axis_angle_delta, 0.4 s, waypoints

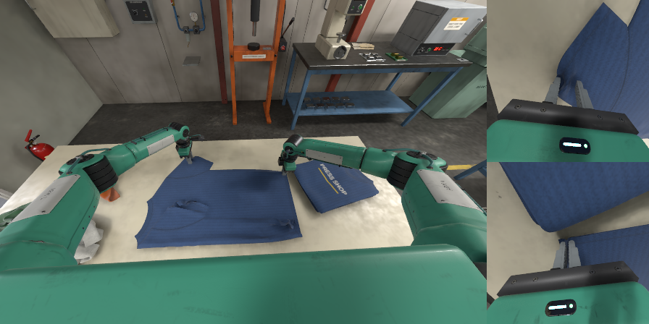R 609 -244 815, 0 0 -100, -100 1 0, 5. L 725 265 814, 0 0 -100, -100 0 0, 31. Base. Head -3 52. Camera 131 -4 1525, 62 -3 -79, -5 -100 0

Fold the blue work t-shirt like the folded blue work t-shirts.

right position: 0.0 0.0 -0.1; gripper: 0.5
left position: -0.4 0.1 -0.3; rotation: -0.05 1.00 0.00 0.4; gripper: 2.5
base: 0.0 0.0 0.0
head: -0.1 0.0
